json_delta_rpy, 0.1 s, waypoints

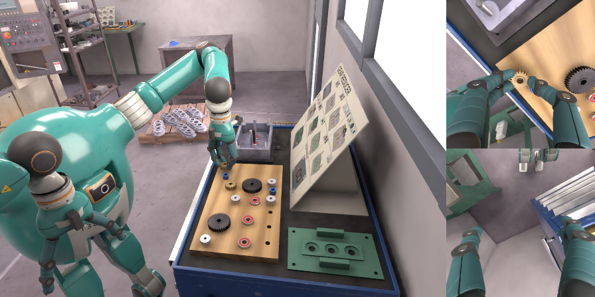R 367 -149 1073, 0 0 -100, 0 100 0, 126, tips 0 -75 146, 12 74 147, -12 74 147. L 356 312 1011, 0 0 -100, 98 -21 0, 19, tips 0 19 145, 12 -17 147, -12 -18 146. Base. Camera 842 -281 1534, -54 66 -52, 80 59 -8

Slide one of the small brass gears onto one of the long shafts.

{"right": {"position": {"x": 0.4, "y": -0.4, "z": -0.2}, "index": {"index_x": 0.0, "index_y": -0.1, "index_z": 0.0}}, "left": {"position": {"x": -1.8, "y": 36.0, "z": 40.0}, "grip": 0.04, "thumb": {"thumb_x": 0.0, "thumb_y": -11.1, "thumb_z": -3.8}, "index": {"index_x": 0.0, "index_y": 8.1, "index_z": -3.0}, "middle": {"middle_x": 0.0, "middle_y": 8.0, "middle_z": -2.8}}, "base": {"forward": -0.2, "left": -0.1, "turn_left": 0.0}}
